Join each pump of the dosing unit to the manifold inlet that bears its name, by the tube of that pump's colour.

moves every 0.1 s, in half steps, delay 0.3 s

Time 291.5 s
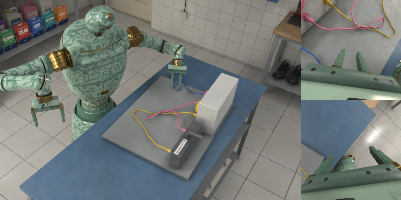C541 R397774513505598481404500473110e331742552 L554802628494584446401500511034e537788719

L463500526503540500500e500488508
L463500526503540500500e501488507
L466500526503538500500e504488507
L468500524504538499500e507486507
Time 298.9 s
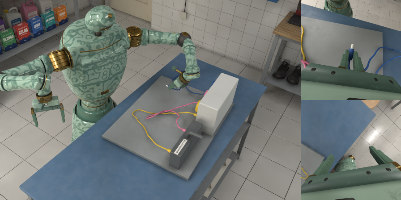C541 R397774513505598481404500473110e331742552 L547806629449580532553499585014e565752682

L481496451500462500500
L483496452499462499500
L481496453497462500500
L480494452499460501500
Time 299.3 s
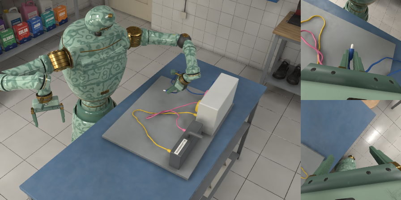C541 R397773513505598481404500473110e331742552 L543806617441580515523499597014e565753680

L481494451500460500500
L481496451500462500500
L481496451499462501500
L481496451499462501500
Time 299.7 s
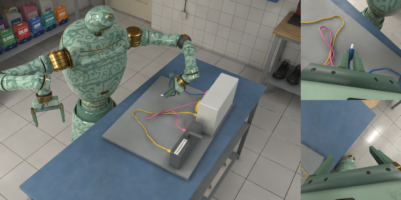C541 R397773513505598481404500473110e331742552 L539805607440580497495500600014e565754679

L481496453500462500500
L481496453500462500500
L484496453499462499500
L486496455499462499500
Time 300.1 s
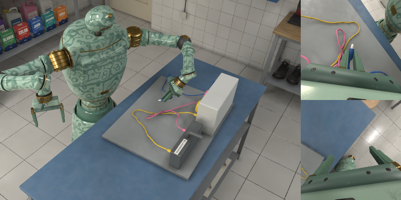C541 R397773513505598481404500473110e331742552 L536804597442580482470500595014e565755678

L488498458500462500500
L491498460500462500500
L493498462499462501500
L497500463499460501500
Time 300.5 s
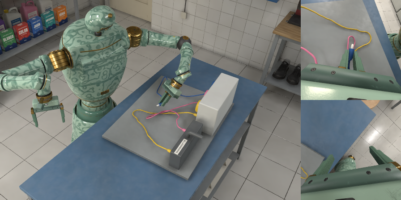C541 R397774513505598481404500473110e331742552 L532804587450580467445500583014e565755677

L500500466500460500500
L501500467500462500500
L501502470500462500500
L504502470500462500500
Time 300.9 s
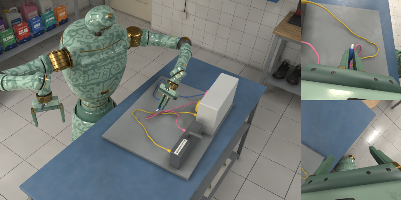C541 R397774513505598481404500473110e331742552 L531804578461580454423500564014e565755674

L506502472500462500500
L506502472500460500500
L506502472500460500500
L506502472500462500500
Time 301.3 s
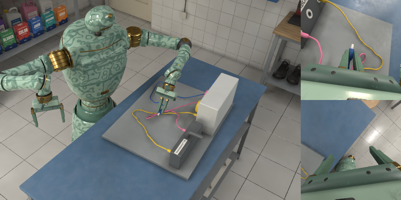C541 R397774513505598481404500473110e331742552 L532805571476580445409500540014e565755670

L506504472500462500500e496498462
L506504472500462500500
L506502472500462500500
L507502473500460500500
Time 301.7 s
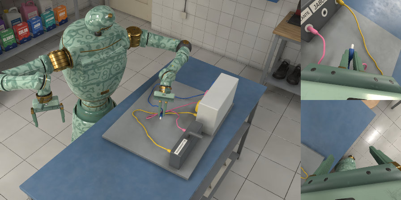C541 R397773513505598481404500473110e331742552 L533805565492580440401500513014e565756664

L507502473500460500500
L507504470500460500500
L507502470500462500500
L506502472500462500500
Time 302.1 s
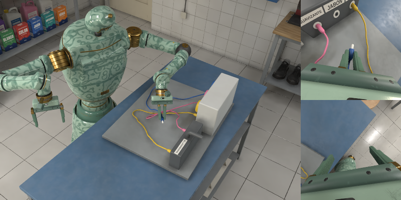C541 R397773513505598481404500473110e331742552 L534806559509580441401500484014e563756655

L506502472500460500500
L506504472500460500500
L506504472500462500500
L506502472500462500500
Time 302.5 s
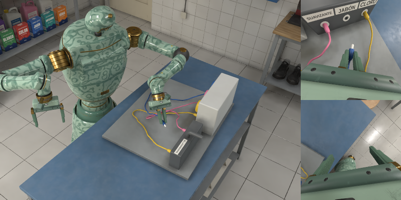C541 R397774513505598481404500473110e331742552 L536807552526580446410500457014e559757644

L506502472500462500500
L508504472500462500500
L513506467500462500500
L517506463499464499500
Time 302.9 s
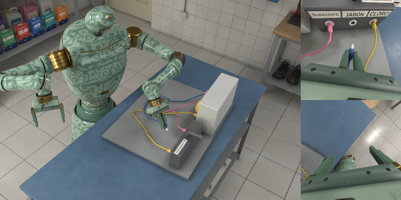C541 R397774513505598481404500473110e331742552 L537808546540580455426500433014e552757632

L528512460499474499500
L537518460500488500500e470504473
L538516470499500501500
L530510481497506500500
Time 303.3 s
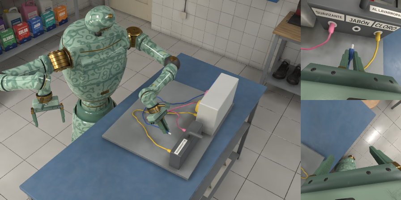C541 R397774513505598481404500473110e331742552 L540809539551580468447500415014e543757621

L517506491
hold
hold
L499498501
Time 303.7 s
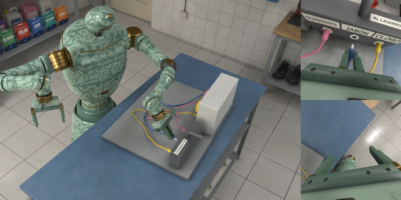C541 R397774513505598481404500473110e331742552 L547813533552580470451500413014e539758617

L500498500
L506496497
L513492493
L517494489
L518496487
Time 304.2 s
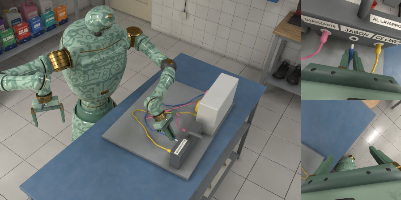C541 R397774513505598481404500473110e331742552 L548813532552580470450500414014e539759617

L521498487
L523498489499498499500
L524496490497500497500
L530496490496500493500
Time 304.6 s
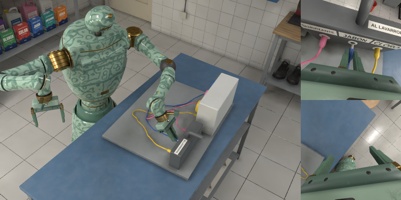C541 R397774513505598481404500473110e331742552 L552812530552580470450500414014e538758616

L530496493
L531494491496500493500
L530494493
L524494496496498493500
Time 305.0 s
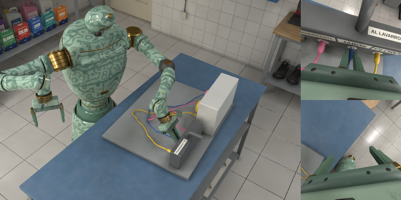C541 R397773514506598481404500473110e331742552 L555813528552580470450500413014e537759616

hold
hold
L513496499499498496500
L503496500500500497500
L496498501500500500500
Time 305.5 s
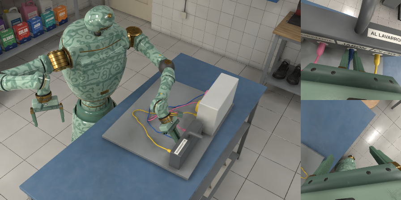C541 R397773514506598481404500473110e331742552 L556813528552580469449500414014e537759615

L494498503
L494498503500500500500
hold
hold
